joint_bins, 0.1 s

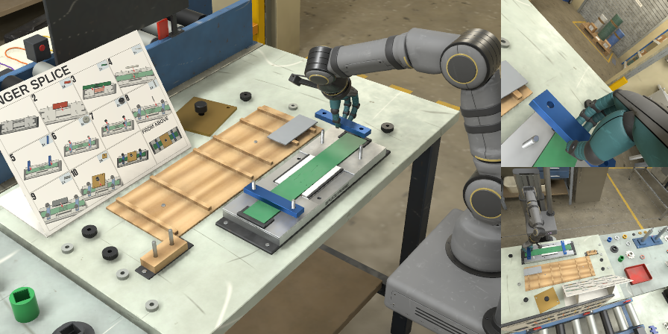R joints -4 13 0 101 -39 74 110, 457 -77 87, 1 0 -100, -3 -100 0, 21, tips 13 23 104, 19 56 106, 5 56 105. Torso joints 428. Base. Camera -285 1113 953, 53 -62 -58, -77 -64 -2

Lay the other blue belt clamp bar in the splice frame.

127 128 128 130 128 126 130 19 128 128 128 128 128 128 128 128 128 128 128 128 128
